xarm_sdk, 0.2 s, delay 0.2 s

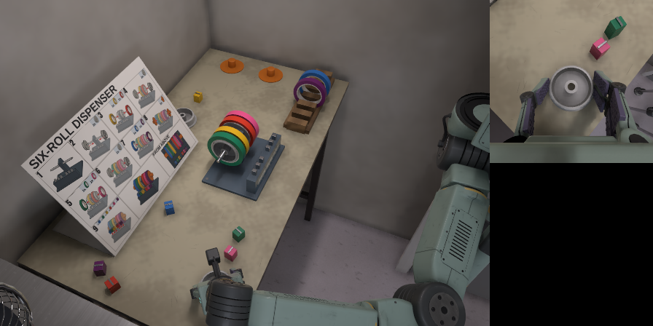R 495 523 29, 48 -29 -83, -52 -86 0, 74. Base. Camera 180 765 864, 45 -49 -74, -74 -67 -1
arm.set_servo_cartesian([495.2, 522.9, 28.7, -179.8, -33.9, -31.1])
arm.set_gripper_position(526)
base.move(0.0, 0.0, 0.0)

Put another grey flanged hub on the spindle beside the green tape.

arm.set_servo_cartesian([497.6, 521.0, 47.1, -180.9, -34.1, -29.8])
arm.set_gripper_position(459)
